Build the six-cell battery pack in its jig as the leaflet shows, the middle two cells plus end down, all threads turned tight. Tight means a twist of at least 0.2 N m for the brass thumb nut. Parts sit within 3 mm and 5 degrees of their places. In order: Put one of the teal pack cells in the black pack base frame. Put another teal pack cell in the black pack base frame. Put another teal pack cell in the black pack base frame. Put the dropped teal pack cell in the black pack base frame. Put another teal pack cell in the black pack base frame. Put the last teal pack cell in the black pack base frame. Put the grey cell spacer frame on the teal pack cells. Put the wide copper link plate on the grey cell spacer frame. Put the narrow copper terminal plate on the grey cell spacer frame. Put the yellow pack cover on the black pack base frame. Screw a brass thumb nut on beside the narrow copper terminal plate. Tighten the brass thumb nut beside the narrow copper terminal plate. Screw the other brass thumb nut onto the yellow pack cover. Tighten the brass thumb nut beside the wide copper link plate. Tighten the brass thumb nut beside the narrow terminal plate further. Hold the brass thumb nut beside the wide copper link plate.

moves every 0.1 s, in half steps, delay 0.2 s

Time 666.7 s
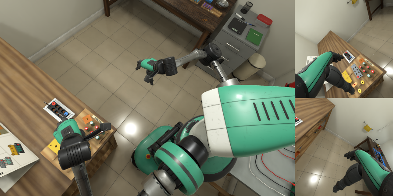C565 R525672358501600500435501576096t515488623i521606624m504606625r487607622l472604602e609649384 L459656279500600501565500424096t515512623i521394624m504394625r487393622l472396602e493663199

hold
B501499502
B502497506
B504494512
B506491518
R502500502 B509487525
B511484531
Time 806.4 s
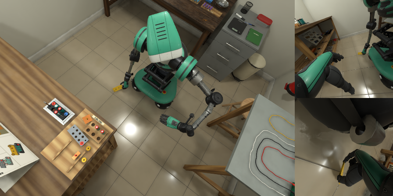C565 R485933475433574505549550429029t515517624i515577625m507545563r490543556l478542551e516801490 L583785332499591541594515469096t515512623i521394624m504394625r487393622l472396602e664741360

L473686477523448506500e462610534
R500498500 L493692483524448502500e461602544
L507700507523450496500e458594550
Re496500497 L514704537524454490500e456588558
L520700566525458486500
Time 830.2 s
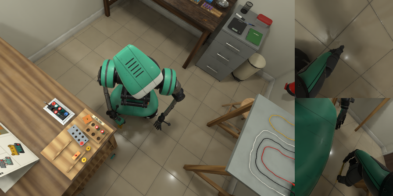C565 R491902352500600500591500458029t515517624i515577625m507545563r490543556l478542551e450796417 L584912332449546428463412470027t556396574i526360601m505347602r482355597l461379588e614792388

L543500523506464499500t499500500e504494527
L544500529506464499500t499500500l499496495
L539496522504470499500
L531498519502476500500l499496495
L518498511500486500500
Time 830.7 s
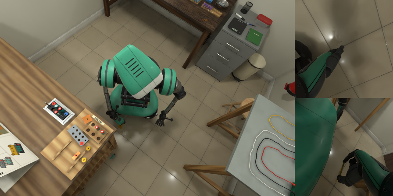C565 R491901352500600500591500458029t515517624i515577625m507545563r490543556l478542551e450796417 L596912338474551418475415454028t555396574i526360601m505347602r482355597l461381590e616790393

hold
L500498500500498500500
hold
L500500500
B500501499
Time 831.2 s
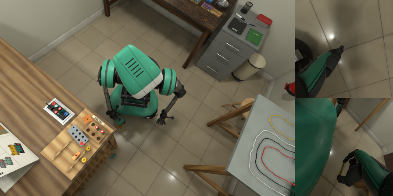C565 R491902352500600500591500458029t515517624i515577625m507545563r490543556l478542551e450796417 L600912340482552416479415452028t555396574i526359601m505347602r482355597l461380588e617789396

B500503495
B501505489
B502509482
B502512476
B502515471
B503518465
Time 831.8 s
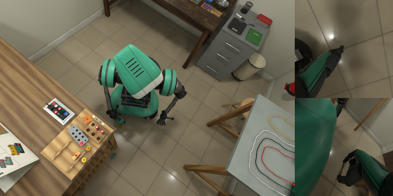C565 R491902353500600500589500455029t515517624i515577625m507545563r490543556l478542551e453796420 L599912336478552417477415453028t555396574i526359601m505347602r482355597l461380588e618789390

B505521459
B505524453
Li501497496 B506526448
B506529443
B507531439
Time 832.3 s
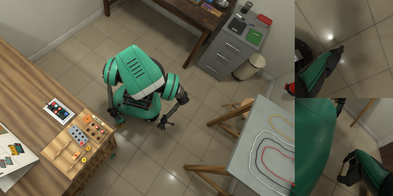C565 R491902355500600500582500442029t515517624i515577625m507545563r490543556l478542551e465796427 L596912323467552421471415456028t555396574i526359601m505347602r482355597l461379588e623789373

B507534434
B508536430
B509537427
B509539423
B510540420
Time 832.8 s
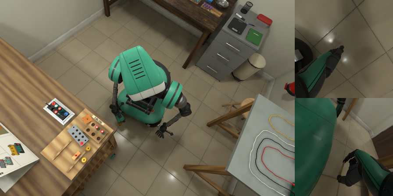C565 R492901359500600500566500425029t515517624i515577625m507545563r490543556l478542551e484796435 L587912303449552431461415465028t555396574i527359600m505347602r482355597l461379588e625789344

B510542417
B511543416
B510544414
B511544412
B511545411
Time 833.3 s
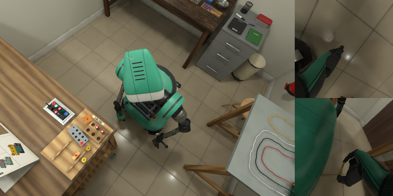C565 R494902362500600500544500410029t515517624i515577625m507545563r490543556l478542551e504796438 L571912284433552447453415476028t555396574i527359600m505347602r482355597l461379588e619789316

B511545411
B511545411
B511545411
B511545412
B511544413
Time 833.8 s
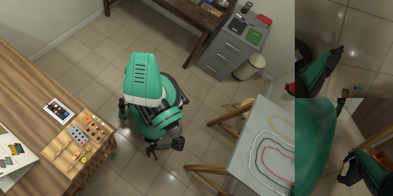C565 R499901366500600500510500400029t515517624i515577625m507545563r490543556l478542551e537796432 L543912266418552474448415494028t555396574i527359600m505347602r482355597l461379588e597789276

B511543415
B510542417
B510541419
B509539422
Ll500501500 B509538426
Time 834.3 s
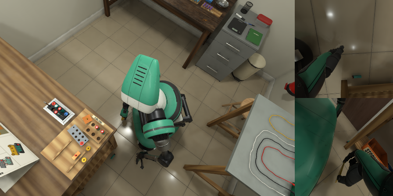C565 R503902367500600500481500402029t515517624i515577625m507545563r490543556l478542551e556796422 L517912259414552498448415509028t555396574i527359600m505347602r482355597l461379588e575789256

B508536430
B508534433
Ll499496495 B507531437
B507529442
B506527448
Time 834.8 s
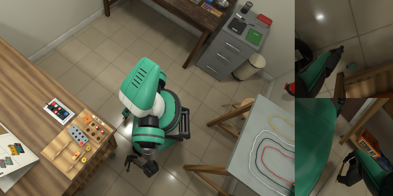C565 R507901368500600500456500410029t515517624i515577625m507545563r490543556l478542551e573796407 L492912259417552520452415522028t555396574i527359600m505347602r482355597l461382591e547789241

B505525453
B504522457
B504519463
B503516469
B502512475
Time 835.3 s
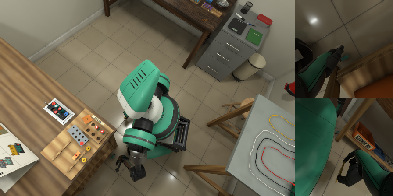C565 R510901367500600500440500420029t515517624i515577625m507545563r490543556l478542551e582796393 L475912263422552536457415530028t555396574i527359600m505347602r482355597l461379588e526789235

B502509481
B501507487
hold
hold
hold
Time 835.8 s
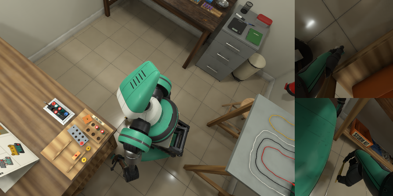C565 R511902367500600500433500425029t515517624i515577625m507545563r490543556l478542551e585796387 L467912266425552542460415534028t555396574i527359600m505347602r482355597l461379588e516789234

hold
hold
Lt501500501l500501500
Lt512509506i497503503m499510509r500502503
Lt523535522i493515513m499547524r501527519l500508506
